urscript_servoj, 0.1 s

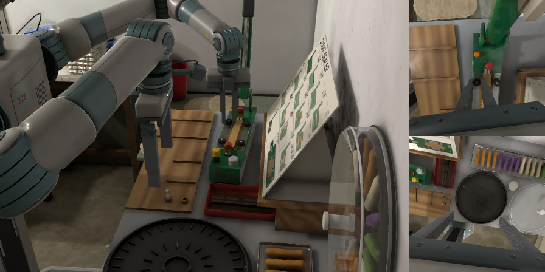R joints 118 47 -89 114 -64 101 -110, 496 -232 292, 0 0 -100, 0 -100 0, 128. L joints 103 49 -106 104 -84 82 -33, 600 298 86, 0 0 -100, 100 6 0, 20. Torso joints 663. Base. Camera 688 -1047 870, -10 84 -53, 99 10 -3
servoj([2.0530, 0.8176, -1.5604, 1.9917, -1.1180, 1.7597, -1.9223]) # right
rq_move(0) # right
servoj([1.7991, 0.8593, -1.8483, 1.8117, -1.4576, 1.4352, -0.5831]) # left
rq_move(215) # left
set_torso([0.663])
set_base([0.000, 0.000, 0.0000])

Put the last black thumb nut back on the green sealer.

servoj([1.7771, 0.8633, -1.8190, 1.8123, -1.4682, 1.4488, -1.1658]) # left
rq_move(234) # left
set_base([0.000, 0.000, -0.0001])
